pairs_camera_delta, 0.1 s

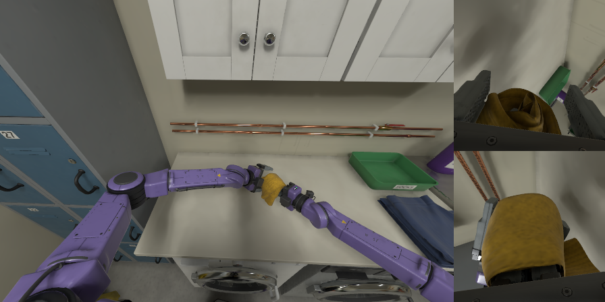R 193 147 664, -61 -33 72, 6 88 46, 12. L 177 128 701, 72 16 67, 34 -93 -14, 94. Base. Head 11 40. Camera 674, 0 -76 -64

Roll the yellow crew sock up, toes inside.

R: position x=+0 y=+0 z=+0 rotation rx=-6.0 ry=-3.3 rz=+7.0 grip=+1 | L: position x=+1 y=-1 z=+0 | base forward=+0 left=+0 turn_left=+0.0
